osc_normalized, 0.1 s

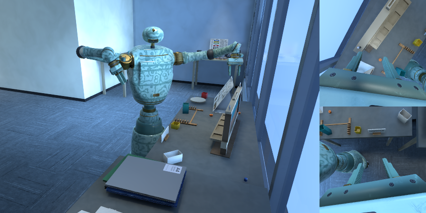R 325 -332 382, 25 40 -88, 84 -54 -1, 56. L 485 518 399, 26 -14 -96, -46 -89 0, 60. Base. Camera 1728 -761 744, -84 42 -35, 44 90 2

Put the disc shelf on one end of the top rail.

[0.000, 0.000, 0.000, 0.000, 0.000, 0.000, -0.02, 0.000, 0.000, 0.000, 0.000, 0.000, 0.000, -0.08, -0.017, -0.077, 0.098]
